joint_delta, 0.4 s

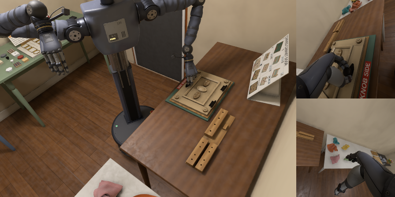R joints -4 110 43 126 102 -81 48, 401 -300 563, 0 0 -100, 100 0 0, 96, tips 15 -12 123, 21 106 124, 4 106 125, -13 107 122, -28 104 102. L joints -13 89 -54 118 -34 -23 107, 285 389 60, 0 2 -100, -97 26 0, 25, tips 18 -27 124, 23 -67 125, 6 -66 125, -9 -41 58, -21 -41 52. Torso joints 878. Base. Camera 1214 -179 1052, -67 18 -72, 37 92 -11

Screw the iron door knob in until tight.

Rt500500500 L499487499520561427499499t500501500i500499500m500499500r500500500l500500500 B500500500
